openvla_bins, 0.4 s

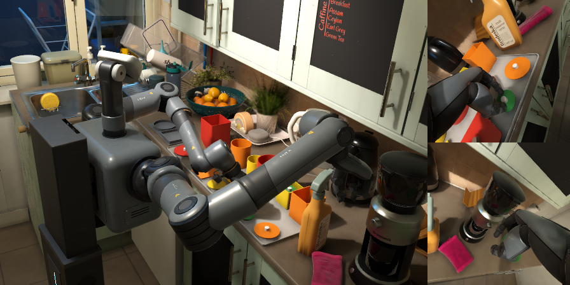R 330 133 1118, -4 89 45, 100 1 5, 8, tips 17 29 123, 25 63 125, 6 44 75, -13 41 66. L 112 222 1529, -4 89 45, -99 -8 7, 8, tips 16 -29 124, 25 -64 125, 6 -44 74, -13 -40 66. Base. Camera 1826, 4 -89 -45

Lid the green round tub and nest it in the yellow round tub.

128 128 128 128 128 128 20 128 128 128 128 128 128 128 128 128 128 128 128 128 132 130 128 128 128 22 128 128 128 128 128 128 128 128 128 128 128 128 128 128 128
